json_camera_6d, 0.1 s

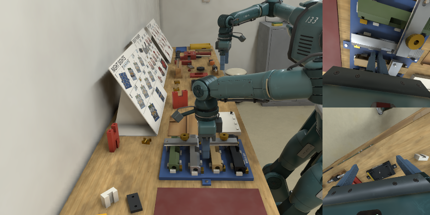R 317 -217 1397, 6 91 41, -35 40 -84, 110. L 134 137 839, 5 91 41, 9 -41 91, 7. Base. Camera 510, -6 -91 -41
{"right": {"position": [0.317, -0.217, 1.397], "rotation": [0.933, 0.097, -0.345, -0.354, 0.402, -0.844], "gripper": 0.110}, "left": {"position": [0.134, 0.137, 0.839], "rotation": [-0.995, 0.014, 0.100, 0.085, -0.410, 0.908], "gripper": 0.007}, "base": [0.000, 0.000, 0.000]}

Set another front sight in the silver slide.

{"right": {"position": [0.317, -0.217, 1.397], "rotation": [0.933, 0.097, -0.345, -0.354, 0.402, -0.844], "gripper": 0.110}, "left": {"position": [0.133, 0.122, 0.832], "rotation": [-0.995, 0.018, 0.101, 0.085, -0.410, 0.908], "gripper": 0.006}, "base": [0.000, 0.000, 0.000]}
